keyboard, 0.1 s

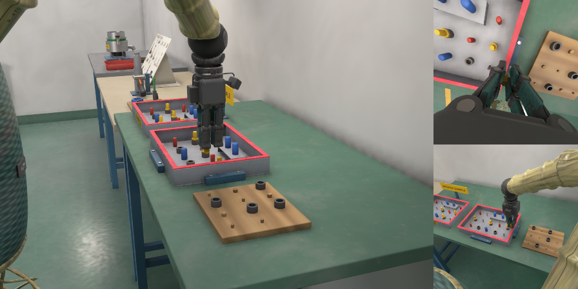R -22 322 1020, 0 100 0, 29 0 -96, 11. Camera 428, -1 31 95, 100 2 0

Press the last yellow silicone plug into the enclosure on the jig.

> a10 f2 w20 x3
